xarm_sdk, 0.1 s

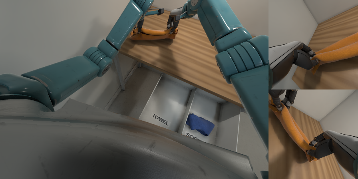R 735 -33 933, 9 -3 -100, 84 53 6, 4, tips 18 37 125, 27 54 125, 4 56 125. L 677 157 929, 9 -2 -100, -83 -55 -7, 3, tips 18 -41 122, 22 -58 125, 4 -58 125. Base. Camera 147 18 1284, 39 12 -91, 30 -96 0
right.set_servo_cartesian([735.1, -32.6, 933.0, 176.3, 4.1, 122.0])
right.set_gripper_position(33)
right.move_thumb(17.5, 36.6, 124.7)
right.move_index(27.2, 54.3, 125.4)
right.move_middle(4.2, 56.3, 125.3)
left.set_servo_cartesian([676.9, 157.3, 929.0, -176.2, -4.1, -56.9])
left.set_gripper_position(23)
left.move_thumb(18.0, -40.7, 122.2)
left.move_index(22.1, -58.4, 124.8)
left.move_middle(4.1, -58.3, 124.5)
base.move(0.0, 0.0, 0.0)

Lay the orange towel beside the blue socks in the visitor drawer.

right.set_servo_cartesian([730.0, -35.3, 944.0, 175.3, 4.4, 120.9])
right.set_gripper_position(2)
right.move_thumb(18.5, 63.2, 113.0)
right.move_index(20.1, 37.7, 117.9)
right.move_middle(4.2, 47.5, 121.5)
left.set_servo_cartesian([677.0, 154.9, 941.1, -175.0, -5.4, -58.5])
left.set_gripper_position(1)
left.move_thumb(18.1, -59.8, 114.0)
left.move_index(20.4, -42.9, 118.6)
left.move_middle(4.0, -51.9, 122.0)
base.move(0.0, 0.1, 0.0)
